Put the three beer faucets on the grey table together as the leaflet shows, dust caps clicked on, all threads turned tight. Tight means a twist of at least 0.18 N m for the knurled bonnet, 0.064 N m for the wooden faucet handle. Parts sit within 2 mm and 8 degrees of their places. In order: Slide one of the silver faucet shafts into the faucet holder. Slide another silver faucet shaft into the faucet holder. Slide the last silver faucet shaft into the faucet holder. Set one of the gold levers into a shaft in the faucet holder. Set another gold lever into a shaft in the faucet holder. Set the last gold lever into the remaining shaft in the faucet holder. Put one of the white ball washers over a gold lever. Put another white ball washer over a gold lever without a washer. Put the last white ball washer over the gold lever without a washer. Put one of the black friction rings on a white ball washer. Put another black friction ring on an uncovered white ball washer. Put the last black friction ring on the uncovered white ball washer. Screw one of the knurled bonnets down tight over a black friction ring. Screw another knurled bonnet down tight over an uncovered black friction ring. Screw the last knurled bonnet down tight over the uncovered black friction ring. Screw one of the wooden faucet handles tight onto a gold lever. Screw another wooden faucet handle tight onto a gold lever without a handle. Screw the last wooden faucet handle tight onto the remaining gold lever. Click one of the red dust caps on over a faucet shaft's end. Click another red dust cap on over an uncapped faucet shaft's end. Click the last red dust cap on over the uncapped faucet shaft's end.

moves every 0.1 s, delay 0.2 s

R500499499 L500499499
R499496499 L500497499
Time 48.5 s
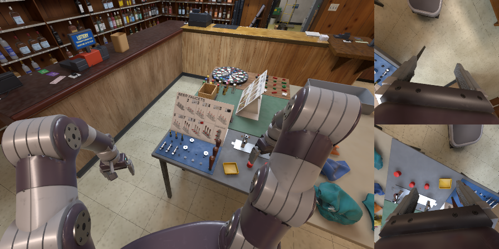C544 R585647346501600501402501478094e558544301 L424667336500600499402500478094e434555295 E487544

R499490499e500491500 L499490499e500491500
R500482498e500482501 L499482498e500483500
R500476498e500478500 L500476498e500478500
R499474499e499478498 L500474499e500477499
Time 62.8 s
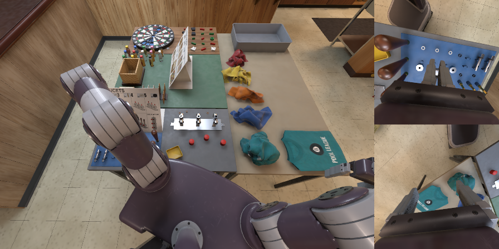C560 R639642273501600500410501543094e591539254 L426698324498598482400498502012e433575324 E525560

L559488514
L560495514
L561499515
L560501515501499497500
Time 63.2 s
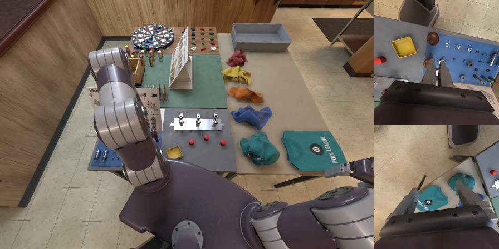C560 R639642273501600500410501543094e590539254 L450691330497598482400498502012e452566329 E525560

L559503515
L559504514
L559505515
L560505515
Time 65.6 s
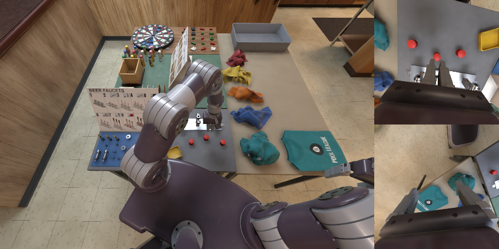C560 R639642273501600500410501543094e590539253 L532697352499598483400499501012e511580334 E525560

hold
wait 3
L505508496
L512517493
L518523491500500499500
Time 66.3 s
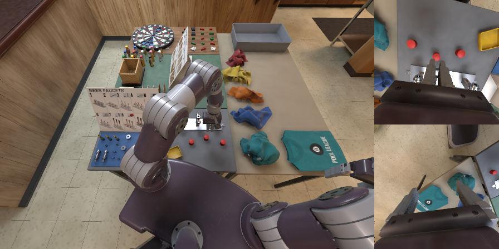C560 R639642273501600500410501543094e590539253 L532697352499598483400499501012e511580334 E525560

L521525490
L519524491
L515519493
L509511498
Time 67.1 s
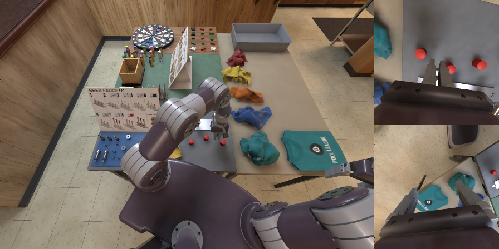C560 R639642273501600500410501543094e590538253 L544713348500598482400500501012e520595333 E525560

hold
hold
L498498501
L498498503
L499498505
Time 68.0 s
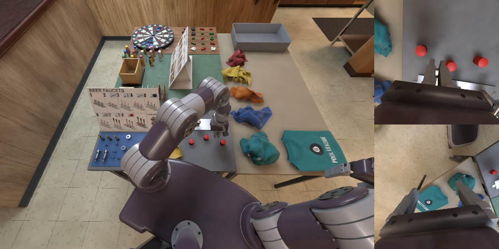C560 R639642273501600500410501543094e590539254 L544713350500598482400500501012e520596334 E525560

L500499509501499499500
L500499511
L500498514
L500498515
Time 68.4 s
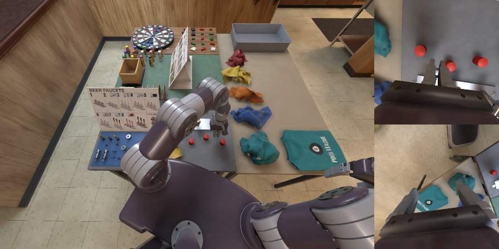C560 R639642274501600500410501543094e590539255 L544713352500598481400500501012e519597336 E525560

L500499502501500500500
hold
hold
L500498502501499499500
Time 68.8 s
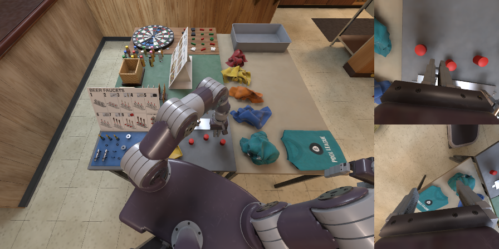C560 R638642274501600500410501543094e590538255 L544713352499598481400500502012e519598336 E525560

hold
hold
L500498503
hold
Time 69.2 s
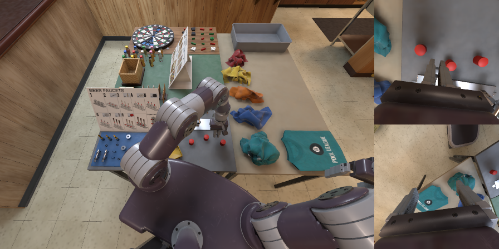C560 R639642273501600500410501543094e590539254 L544713351500598481400500501012e519597335 E525560

L500497503502500499500
L500498503
L500499503
hold
L499499503
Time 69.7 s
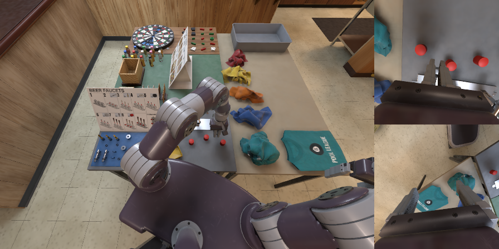C560 R639642273501600500410501543094e590539254 L544713351500598482400500501012e519597335 E525560

L498499503
hold
L499498503
L499497503
L500498502
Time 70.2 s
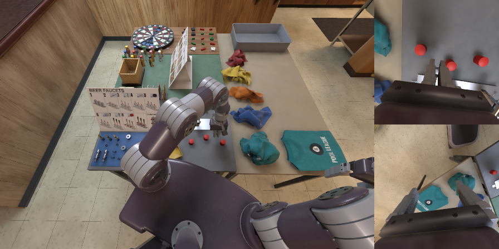C560 R639642273501600500410501543094e590539254 L544713352500598482400500502012e519597335 E525560

hold
L501498503
L501499503
L501500503501500500500
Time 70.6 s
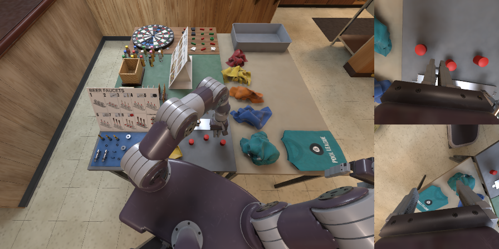C560 R639642273501600500410501543094e590539254 L544713351500598482400500501012e519597335 E525560

hold
L500501502
hold
L499500503
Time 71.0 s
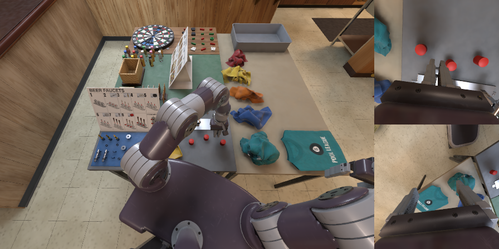C560 R639642273501600500410501543094e590539254 L544713352500598482400500501012e520597335 E525560

hold
L498499500
L498499500501500500500
L498499502
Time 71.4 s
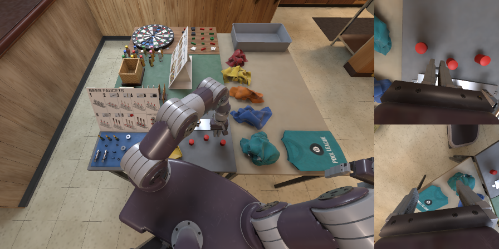C560 R639642273501600500410501543094e590539253 L544713352500598482400500501012e519597334 E525560

L499499503501499500500
L499499504
L499498504501500500500
L498498503
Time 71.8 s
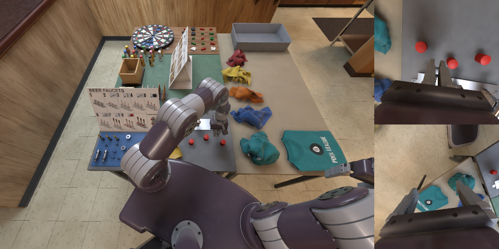C560 R639642273501600500410501543094e590538254 L544714353500599483400500501012e519598335 E525560

L499499503502500500500
L499499504
L499498503
L499498503
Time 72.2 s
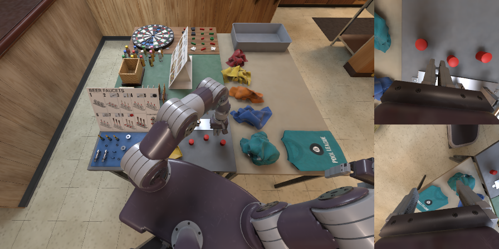C560 R639642273501600500410501543094e590538253 L544714355500599484400500501012e519598335 E525560

L499499504
L499499504
L498499503
L498499503
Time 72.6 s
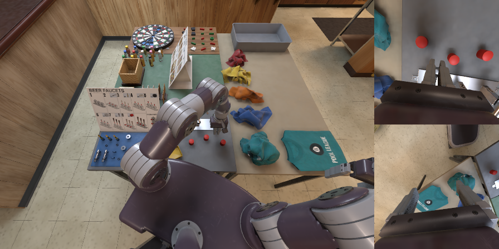C560 R639642273501600500410501543094e590538253 L544714356500599485400500501012e519599336 E525560

L499499503501500500500
L499499503
L499498504
hold
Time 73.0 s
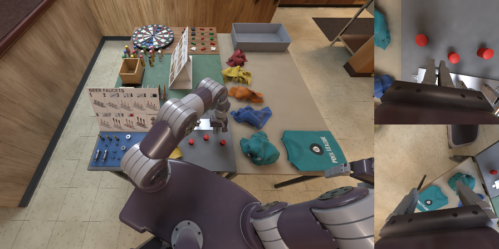C560 R639642273501600500410501543094e590538254 L544714358499599485400500501012e519599337 E525560

L500499505
hold
hold
L500498505
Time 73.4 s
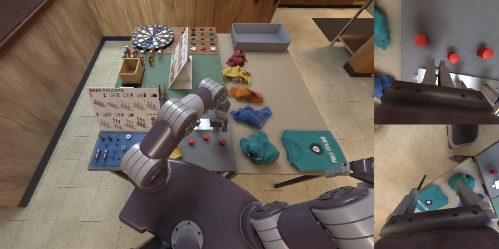C560 R639642273501600500410501543094e590539254 L544714358499599485400499501012e519600338 E525560

hold
L499500501500500500500
hold
hold
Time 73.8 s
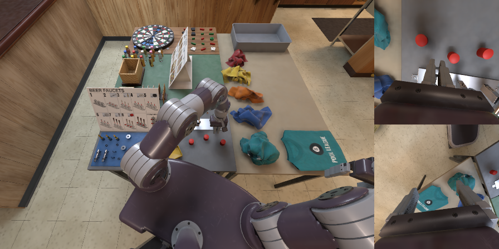C560 R639642273501600500410501543094e590539254 L544714358499599484400499501012e519600338 E525560

hold
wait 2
L499501500
L499502499
hold
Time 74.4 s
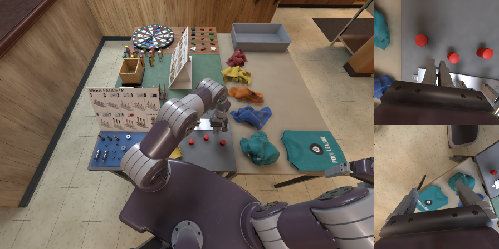C560 R639642273501600500410501543094e590539254 L544714358499599484400499501012e519600337 E525560

L499501501
L498501503
L499501505
L499501507
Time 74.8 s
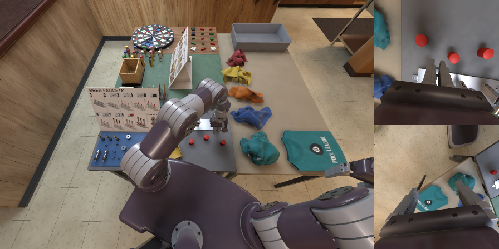C560 R639642273501600500410501543094e590539254 L544714358499599485400499501012e519600337 E525560

L499501509
L499501511
L499501513
L499501502
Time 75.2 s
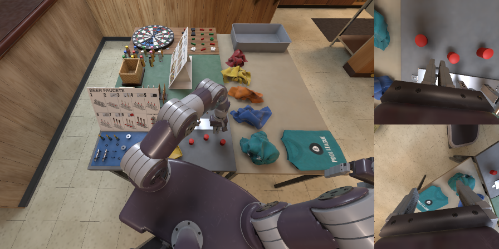C560 R638642274501600500410501543094e590539255 L544714359499599483400499502012e519601339 E525560

hold
L499501502500500500500
L499500503
hold
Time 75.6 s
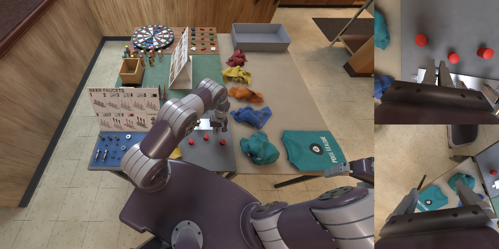C560 R638642273501600500410501543094e589538254 L544714358499599484400499502012e519600337 E525560

hold
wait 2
L499500503
L500499503
L500499502
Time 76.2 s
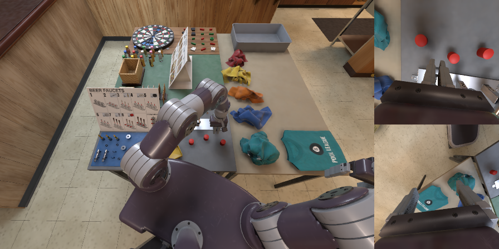C560 R639642273501600500410501543094e590539254 L544714358499599484400499502012e519600338 E525560

L500498502
hold
L500499502
hold
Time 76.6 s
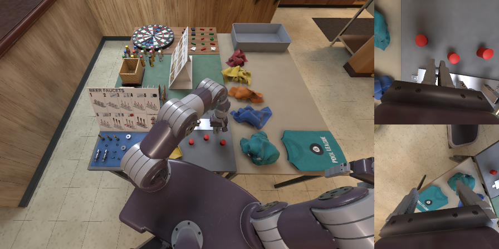C560 R639642273501600500410501543094e590539254 L544714358499599483400499502012e519600337 E525560

L499500503
hold
hold
L498499502
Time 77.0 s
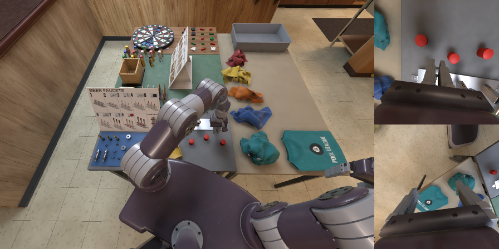C560 R639642273501600500410501543094e590539254 L544714358499599484400499502012e519600338 E525560

hold
L499499503501499500500
L499498503
L499498502
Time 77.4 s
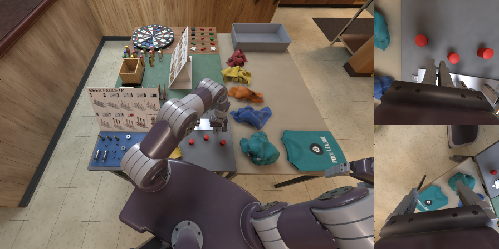C560 R638642273501600500410501543094e590539254 L544714358499599484400499502012e518600337 E525560

L500498502
L500499502
hold
L500500503
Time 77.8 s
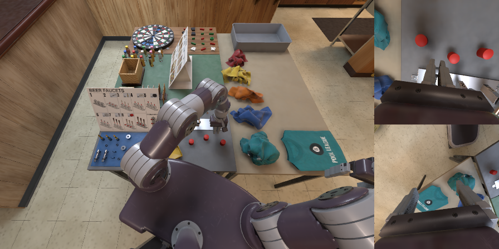C560 R638642273501600500410501543094e590538254 L544714358499599484400499501012e519600337 E525560

hold
L500501502
L499502503
hold
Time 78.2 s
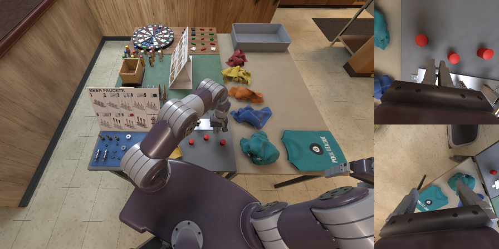C560 R639642273501600500410501543094e590539254 L544714358499599484400499501012e519600338 E525560

L498502502
L497502502
L496502502
L496501502
L495501502
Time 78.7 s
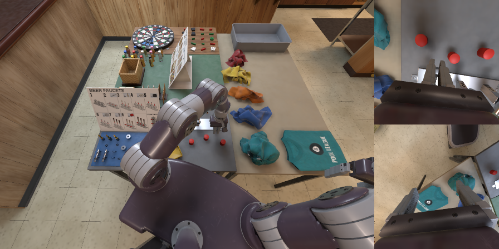C560 R639642273501600500410501543094e590539255 L544714358499599485400499501012e519600338 E525560

L496500502
L498499501500499499500
L499498501500499498500
L500498502500500498500
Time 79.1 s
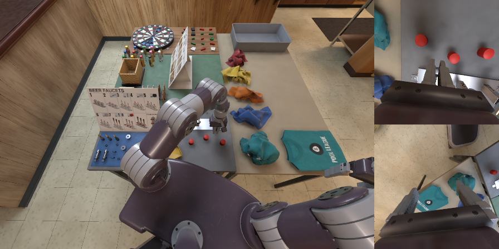C560 R638642273501600500410501543094e589538254 L544714358499599484400500502012e518600338 E525560

L501498502501500498500
L502498502
hold
L501498502501500499500
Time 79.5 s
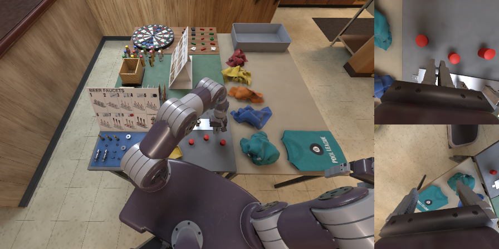C560 R639642273501600500410501543094e590538254 L545714358502599484400503502012e518599337 E525560

L500498502
L500497503
hold
L500496503
